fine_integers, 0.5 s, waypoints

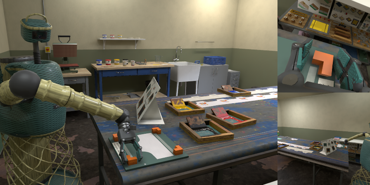R 872 -175 42, 57 -52 -64, -66 -75 2, 64. Base. Camera 1296 -948 597, -44 86 -26, 89 46 1
87205,-17513,4231,24223,-9069,11349,6433,0,0,0

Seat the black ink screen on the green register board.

86665,-17135,7891,24203,-9121,11324,6435,-6,0,-3
